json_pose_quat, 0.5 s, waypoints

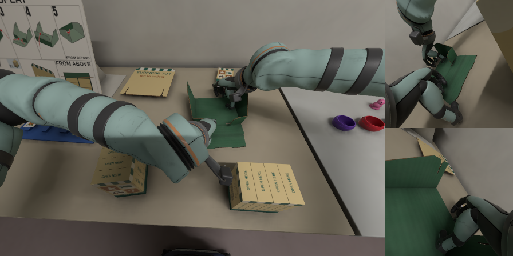R 657 -72 2, 4 6 -100, 86 51 6, 29, tips 12 11 91, 13 68 91, 6 37 63. L 494 -18 2, 13 -4 -99, -93 35 -14, 29, tips 13 -11 91, 13 -69 91, 5 -37 62. Base. Head 3 29. Camera 293 4 327, 61 4 -79, 4 -100 -2
{"right": {"position": [0.657, -0.072, 0.002], "rotation": [0.001, 0.493, 0.869, 0.036], "gripper": 0.029, "thumb": [0.012, 0.011, 0.091], "index": [0.013, 0.068, 0.091], "middle": [0.006, 0.037, 0.063]}, "left": {"position": [0.494, -0.018, 0.002], "rotation": [0.041, -0.569, 0.819, -0.056], "gripper": 0.029, "thumb": [0.013, -0.011, 0.091], "index": [0.013, -0.069, 0.091], "middle": [0.005, -0.037, 0.062]}, "base": [0.000, 0.000, 0.000], "head": [0.049, 0.497]}

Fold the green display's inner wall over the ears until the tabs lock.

{"right": {"position": [0.657, -0.072, -0.009], "rotation": [0.000, 0.494, 0.868, 0.039], "gripper": 0.034, "thumb": [0.016, 0.006, 0.092], "index": [0.013, 0.069, 0.091]}, "left": {"position": [0.506, -0.018, 0.001], "rotation": [0.041, -0.573, 0.817, -0.056], "gripper": 0.030, "thumb": [0.013, -0.010, 0.090], "middle": [0.005, -0.037, 0.063]}}
